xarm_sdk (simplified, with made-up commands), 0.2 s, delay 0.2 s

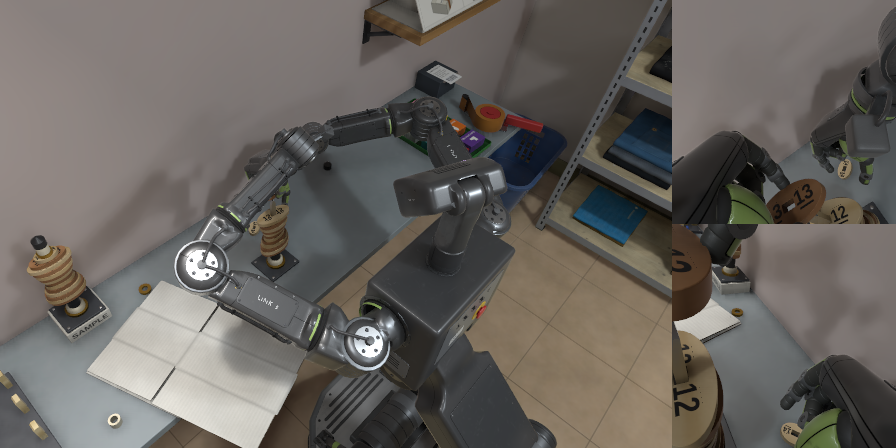R 517 10 133, -24 29 -92, 77 64 0, 28, tips 15 17 124, 15 77 125, 6 44 74, -10 40 66, -21 39 60. L 451 59 285, 0 -1 -100, -100 1 0, 19, tips 15 -23 124, 15 -71 125, 6 -45 63, -10 -42 56, -22 -42 51. Base. Camera -205 618 1123, 42 -52 -74, -73 -68 6
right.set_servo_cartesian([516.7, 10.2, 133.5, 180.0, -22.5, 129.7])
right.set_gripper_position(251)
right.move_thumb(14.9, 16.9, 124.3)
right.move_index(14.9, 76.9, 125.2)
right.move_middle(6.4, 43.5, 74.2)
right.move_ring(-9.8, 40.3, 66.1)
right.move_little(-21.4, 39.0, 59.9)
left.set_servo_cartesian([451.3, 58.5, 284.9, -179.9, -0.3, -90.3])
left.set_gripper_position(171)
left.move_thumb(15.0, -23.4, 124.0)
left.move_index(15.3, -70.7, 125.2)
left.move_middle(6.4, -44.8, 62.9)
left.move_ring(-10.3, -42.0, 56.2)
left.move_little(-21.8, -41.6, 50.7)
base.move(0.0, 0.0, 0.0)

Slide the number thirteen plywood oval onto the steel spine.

right.set_servo_cartesian([516.6, 10.2, 133.6, 180.0, -22.4, 129.7])
right.set_gripper_position(250)
right.move_thumb(14.9, 17.3, 124.3)
right.move_index(14.5, 76.7, 125.2)
right.move_middle(6.4, 42.8, 74.2)
right.move_ring(-9.7, 40.4, 66.6)
right.move_little(-21.1, 39.0, 60.4)
left.set_servo_cartesian([449.8, 57.4, 263.2, -179.9, -0.3, -90.3])
left.set_gripper_position(34)
left.move_thumb(15.7, -33.3, 122.2)
left.move_index(16.3, -61.0, 123.4)
left.move_middle(6.4, -44.8, 62.8)
left.move_ring(-10.5, -42.3, 55.9)
left.move_little(-21.4, -41.6, 50.7)
base.move(0.0, -0.1, 0.0)
